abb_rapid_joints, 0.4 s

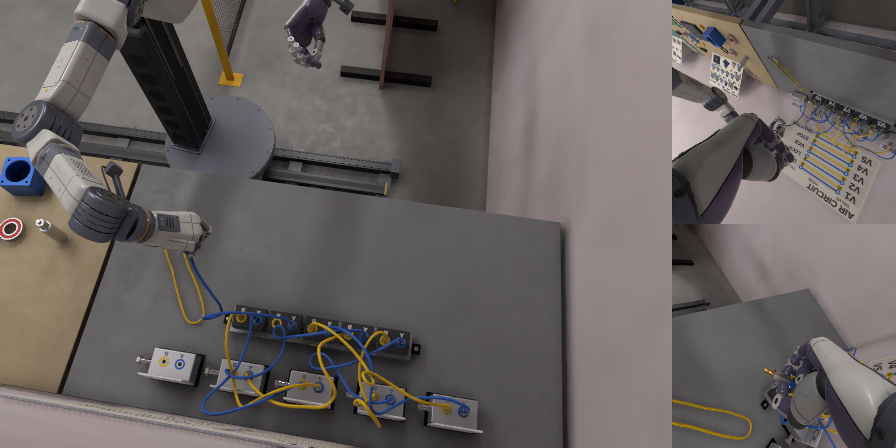R joints -21 85 47 66 101 -91 -56, 404 -682 248, -3 -8 -100, 86 51 -7, 0, tips 19 36 105, 18 57 108, 7 45 62, -10 43 56, -22 41 51. L joints 101 10 -99 86 -22 18 5, 539 -250 332, 54 -84 4, 72 48 50, 0, tips 12 -51 120, 19 -46 124, 3 -52 125, -13 -51 122, -28 -53 109. Torso joints 708. Base. Camera 790 -933 1184, -12 37 -92, 96 28 -1
T_ROB_R: MoveAbsJ [-21.0,84.9,47.0,66.0,101.2,-90.9,-56.2], vmax, fine, tool0;
T_ROB_R: g_MoveTo 0.1;
T_ROB_R: Set_thumb [18.6,36.2,105.0];
T_ROB_R: Set_index [18.3,57.5,108.3];
T_ROB_R: Set_middle [6.5,45.1,62.4];
T_ROB_R: Set_ring [-10.0,43.2,55.9];
T_ROB_R: Set_little [-21.9,41.5,50.8];
T_ROB_L: MoveAbsJ [101.5,9.8,-99.2,86.4,-22.2,17.8,4.8], vmax, fine, tool0;
T_ROB_L: g_MoveTo 0.0;
T_ROB_L: Set_thumb [11.5,-50.7,120.4];
T_ROB_L: Set_index [19.4,-46.5,123.9];
T_ROB_L: Set_middle [2.7,-51.9,125.0];
T_ROB_L: Set_ring [-12.5,-51.0,121.9];
T_ROB_L: Set_little [-27.6,-53.1,109.2];
Set_torso [707.6];
Set_base [0.0,0.0,0.0];

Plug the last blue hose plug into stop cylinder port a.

T_ROB_R: MoveAbsJ [-18.6,82.3,51.1,67.7,83.7,-83.5,-58.6], vmax, fine, tool0;
T_ROB_R: g_MoveTo 0.0;
T_ROB_R: Set_thumb [21.7,56.4,92.8];
T_ROB_R: Set_index [23.3,37.2,94.2];
T_ROB_R: Set_middle [6.5,44.3,63.0];
T_ROB_R: Set_ring [-9.8,43.5,55.5];
T_ROB_R: Set_little [-21.5,41.3,50.8];
T_ROB_L: g_MoveTo 0.5;
T_ROB_L: Set_thumb [18.5,-66.8,111.8];
T_ROB_L: Set_index [19.6,-35.6,118.1];
T_ROB_L: Set_middle [4.8,-43.2,120.7];
T_ROB_L: Set_ring [-12.5,-51.9,121.9];
T_ROB_L: Set_little [-27.5,-53.1,109.2];
Set_base [0.1,0.0,0.0];
